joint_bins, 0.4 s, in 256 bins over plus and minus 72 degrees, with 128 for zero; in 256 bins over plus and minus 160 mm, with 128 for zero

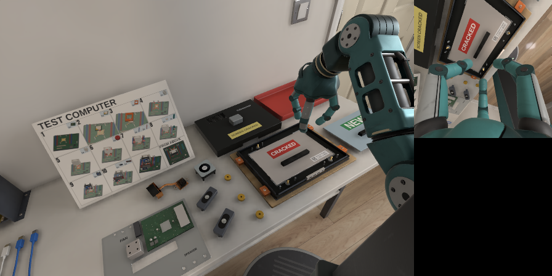R joints -24 -12 137 15 -88 161, 309 133 190, 0 0 -100, -67 -74 0, 46, tips 0 -31 152, 27 16 153, -27 16 153. Torso joints 804. Base. Camera -183 183 559, 65 36 -67, 37 -92 -13

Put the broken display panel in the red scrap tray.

128 127 127 128 130 127 80 128 128 128 128 128 128 128 128 128 98 128 128 128
